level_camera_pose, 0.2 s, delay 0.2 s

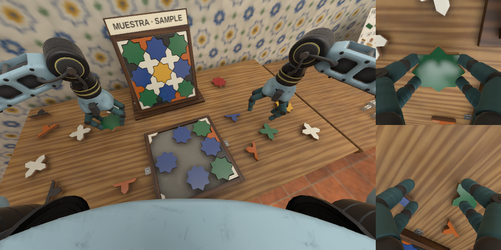R 283 369 306, -1 100 0, 85 0 -53, 62, tips 19 -40 131, 19 39 131, -19 39 131, -19 -39 131. L -276 371 256, -9 100 -2, 94 9 32, 50, tips 19 33 131, 19 -33 131, -19 -33 131, -19 33 131. Base. Head 0 57. Camera 438, 0 84 54, 100 0 0
R571592326499600500585500447062t500500500i500500500m500500500r500500500 L431593314491600498594509532050t500500500i500500500m500500500r500500500 B500500500 E500500

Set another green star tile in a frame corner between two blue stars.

R595593337500600500551500414063 L460593304488599496594513532035t500492499i500514497m500513497r500487498 E499500
